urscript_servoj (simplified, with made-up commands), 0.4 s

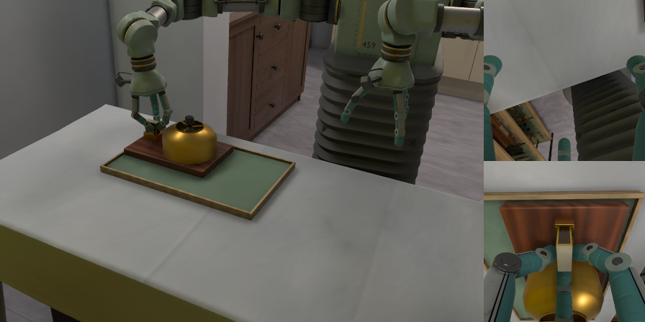R joints 87 73 -91 79 -111 100 13, 464 -520 827, 3 18 -98, -78 62 9, 13, tips 0 -15 146, 14 8 147, -11 6 144. L joints 103 19 -92 103 -113 109 -41, 451 34 931, 0 0 -100, 0 -100 0, 142, tips 0 82 147, 71 -41 147, -71 -41 147. Torso joints 264. Base. Camera 1531 49 1408, -83 -26 -49, -32 95 4
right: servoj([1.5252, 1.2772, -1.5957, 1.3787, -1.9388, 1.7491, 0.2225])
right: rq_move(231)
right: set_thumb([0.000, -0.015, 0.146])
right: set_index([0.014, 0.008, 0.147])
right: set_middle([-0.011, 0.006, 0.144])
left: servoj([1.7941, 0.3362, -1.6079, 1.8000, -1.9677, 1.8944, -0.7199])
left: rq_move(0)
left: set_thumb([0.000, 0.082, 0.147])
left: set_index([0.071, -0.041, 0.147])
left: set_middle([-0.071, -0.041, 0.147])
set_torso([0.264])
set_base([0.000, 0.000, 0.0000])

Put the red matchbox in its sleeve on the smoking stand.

right: servoj([1.5508, 1.2798, -1.5951, 1.3817, -1.9519, 1.7829, 0.2116])
right: rq_move(216)
right: set_thumb([0.000, -0.020, 0.147])
right: set_index([0.018, 0.009, 0.147])
right: set_middle([-0.014, 0.007, 0.145])
set_base([0.000, 0.000, 0.0002])
